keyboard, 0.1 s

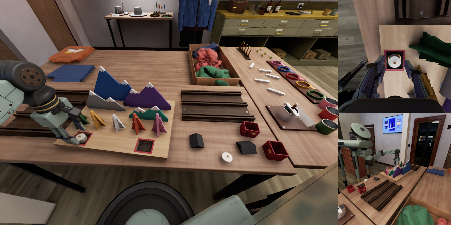R -357 399 263, 0 100 0, 13 0 99, 50. Base. Camera 1308, 0 73 68, 100 0 0

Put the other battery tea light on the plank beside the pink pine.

> d11 r18 w1
